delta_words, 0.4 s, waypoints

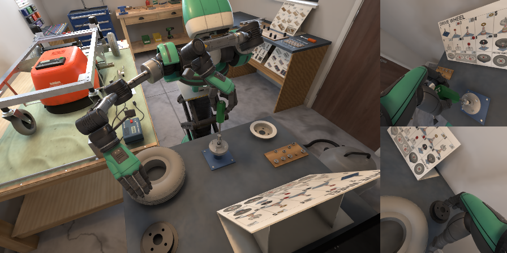R -203 499 301, 0 100 0, 73 0 -68, 96, tips 15 -10 124, 21 99 126, 4 104 126, -12 104 122, -28 102 103. L 85 402 509, -1 100 0, -95 -1 32, 23, tips 15 -26 125, 24 -65 126, 6 -64 125, -10 -40 58, -21 -41 52. Base. Camera 690, -5 69 73, 100 7 0

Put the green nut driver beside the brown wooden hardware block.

R right 0 cw 1 open 1t500499500i500504498m500500500r500500500l500500500 L up 2 tipaway 0 close 15t502482495i498511496m500506498r500500500l500500500 B500500500
